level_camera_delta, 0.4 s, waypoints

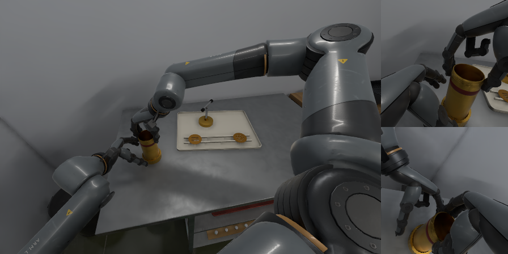R -153 397 384, 0 100 0, -90 0 44, 52, tips 15 12 123, 27 81 125, 6 80 125, -14 42 56. L -185 454 361, 63 70 34, 44 4 -90, 91, tips 17 7 123, 29 -101 125, 6 -101 125, -13 -40 67. Base. Head -32 42. Camera 1331, 0 67 74, 100 0 0

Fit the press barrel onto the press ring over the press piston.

R500499500500501500485t503527495i499485498m500488497r500500500 L510517510500500500501t500500500i500500500m500500500r500500500 E500500
